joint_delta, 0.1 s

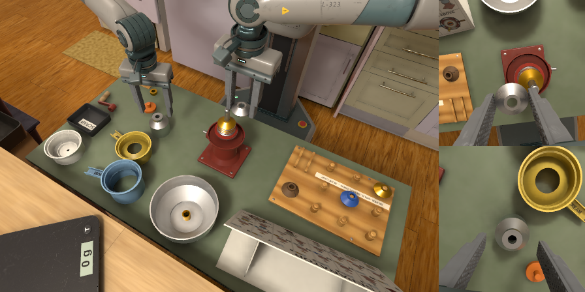R joints 94 39 -99 111 -89 83 -128, 562 -172 91, 0 0 -100, 35 -94 0, 76. L joints 115 28 -105 110 110 -81 77, 538 97 227, -1 1 -100, 1 -100 -1, 50. Torso joints 531. Base. Camera 970 275 716, -51 -28 -82, -50 87 2

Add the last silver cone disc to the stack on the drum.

L488455508477497510523494 B500500500
